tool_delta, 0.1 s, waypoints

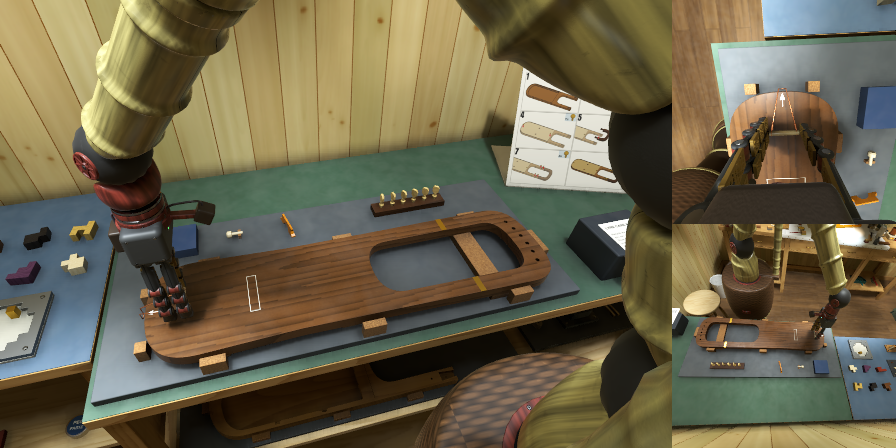R -258 536 402, 0 100 0, -25 0 97, 50. Camera 622, 0 68 73, 100 0 0

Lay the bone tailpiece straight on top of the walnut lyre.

R496499510500500501491
